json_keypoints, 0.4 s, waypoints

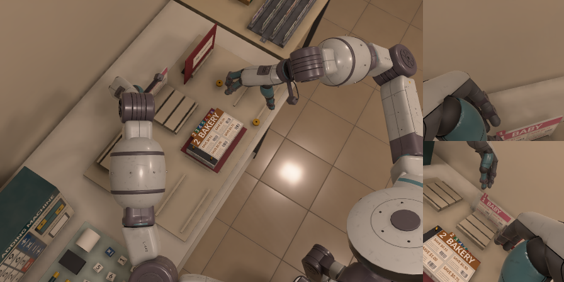R 683 -180 209, 0 0 -100, 95 31 0, 119, tips 21 -14 152, 30 130 153, 6 130 154. L 955 39 177, -3 -46 -89, -99 -14 10, 16, tips 21 -40 153, 29 -76 154, 6 -76 154. Base. Camera 413 493 1386, 20 -37 -91, -76 -64 9
{"right": {"points": [683.0, -179.8, 328.7, 616.6, -201.1, 208.9, 748.7, -158.0, 208.5], "thumb": [21.3, -13.8, 151.8], "index": [29.7, 130.0, 153.4], "middle": [5.9, 130.2, 154.3]}, "left": {"points": [958.0, 94.6, 283.3, 937.0, 36.8, 178.7, 972.4, 41.7, 175.0], "thumb": [21.4, -39.9, 153.2], "index": [29.4, -76.2, 154.2], "middle": [5.6, -76.3, 154.2]}, "base": [0.0, 0.0, 0.000]}

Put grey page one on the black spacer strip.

{"right": {"points": [682.0, -179.8, 328.7, 615.6, -201.0, 208.8, 747.7, -157.9, 208.6], "thumb": [21.3, -14.1, 151.7], "index": [29.6, 129.3, 153.1], "middle": [5.8, 130.5, 154.1]}, "left": {"points": [971.9, 78.4, 267.7, 952.4, 20.4, 162.9, 987.8, 25.6, 159.6], "thumb": [21.6, -39.9, 153.2], "index": [29.4, -76.5, 154.2], "middle": [5.7, -76.6, 154.2]}, "base": [0.1, -0.2, 0.000]}
